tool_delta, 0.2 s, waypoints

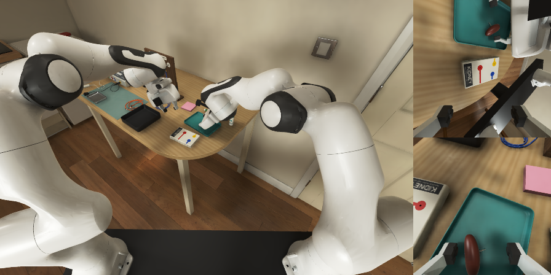R -20 676 809, -64 74 19, 28 0 96, 66. L -186 560 756, 44 86 -27, 73 -52 -44, 80. Camera 1516, 0 71 70, 100 0 0

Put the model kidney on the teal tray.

R516500470500500500504 L500500500499500500501
